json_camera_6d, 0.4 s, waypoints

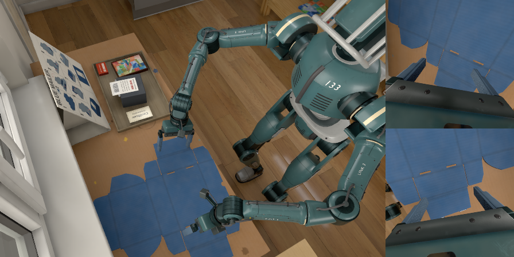R -75 71 1236, -18 78 60, -92 9 -39, 110. L 25 336 1061, -45 48 75, 80 -16 58, 110. Base. Camera 1156, 6 -53 -85
{"right": {"position": [-0.075, 0.071, 1.236], "rotation": [0.358, 0.620, -0.698, -0.917, 0.093, -0.387], "gripper": 0.110}, "left": {"position": [0.025, 0.336, 1.061], "rotation": [-0.404, -0.860, 0.312, 0.799, -0.165, 0.579], "gripper": 0.110}, "base": [0.000, 0.000, 0.000]}

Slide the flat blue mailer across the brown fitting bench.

{"right": {"position": [-0.076, 0.092, 1.210], "rotation": [0.518, 0.635, -0.573, -0.815, 0.163, -0.555], "gripper": 0.110}, "left": {"position": [0.025, 0.337, 1.061], "rotation": [-0.404, -0.860, 0.312, 0.799, -0.165, 0.579], "gripper": 0.110}, "base": [0.000, 0.000, 0.000]}
